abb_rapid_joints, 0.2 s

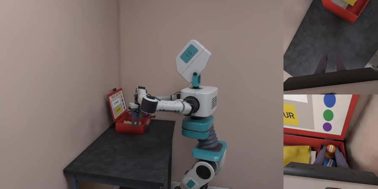R joints 74 30 -80 56 -114 32 15, 790 -203 76, 76 25 -61, 31 -95 0, 37. L joints 116 68 -104 122 -85 86 23, 417 285 172, 20 -2 -98, -50 -86 -9, 29. Torso joints 320. Base. Camera -359 1479 669, 51 -84 -19, -86 -52 0
T_ROB_R: MoveAbsJ [74.1,29.9,-80.5,56.3,-114.1,31.8,14.9], vmax, fine, tool0;
T_ROB_R: g_MoveTo 36.7;
T_ROB_L: MoveAbsJ [116.3,67.7,-103.6,122.4,-84.7,86.1,23.2], vmax, fine, tool0;
T_ROB_L: g_MoveTo 28.7;
Set_torso [319.8];
Set_base [0.0,0.0,0.0];

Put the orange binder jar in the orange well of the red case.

T_ROB_R: g_MoveTo 47.7;
Set_base [0.1,0.0,0.0];
